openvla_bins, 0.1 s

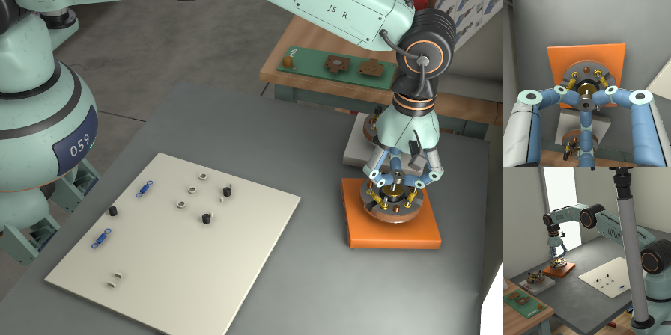R 238 20 915, 1 74 67, -83 -36 42, 20, tips 0 -20 131, 15 8 132, -16 8 132. Base. Camera 717, 0 -74 -67

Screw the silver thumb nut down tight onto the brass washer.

127 129 129 128 128 128 10 128 128 128 128 128 128 128 128 128 128 128 128
